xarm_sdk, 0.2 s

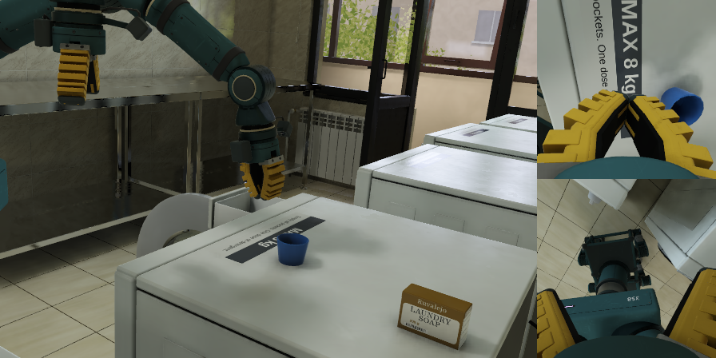R 379 -131 1140, 0 0 -100, 0 -100 0, 87. L 679 3 966, 18 -5 -98, 58 -80 14, 0. Camera 518 -936 1252, 17 95 -26, 99 -15 7
right.set_servo_cartesian([379.3, -131.2, 1140.4, -180.0, 0.0, 0.0])
right.set_gripper_position(848)
left.set_servo_cartesian([678.8, 2.9, 966.0, 171.7, -6.8, 36.6])
left.set_gripper_position(0)

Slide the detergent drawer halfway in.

right.set_servo_cartesian([379.2, -131.1, 1140.6, -180.0, 0.0, 0.1])
left.set_servo_cartesian([668.7, 57.9, 958.0, 172.3, -11.7, 28.5])
